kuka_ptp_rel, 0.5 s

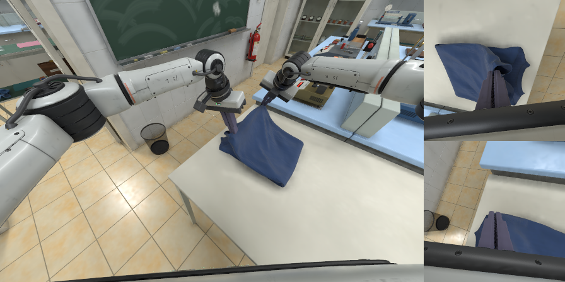R joints 99 35 -110 65 -99 52 77, 726 -291 955, 55 -4 -83, -54 -78 -32, 3. L joints 89 2 -86 63 -86 74 -154, 541 -109 957, 6 -35 -94, 57 78 -26, 3. Torso joints 365. Base. Head -3 48. Camera 149 -4 1333, 67 -4 -74, -5 -100 0

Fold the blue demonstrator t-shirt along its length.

R: PTP_REL {A1 6.55, A2 5.44, A3 -0.39, A4 7.64, A5 -0.42, A6 5.92, A7 0.97}
R: GRIP(5.7)
L: PTP_REL {A1 2.99, A2 -0.01, A3 3.20, A4 4.41, A5 2.05, A6 1.12, A7 2.24}
L: GRIP(4.6)
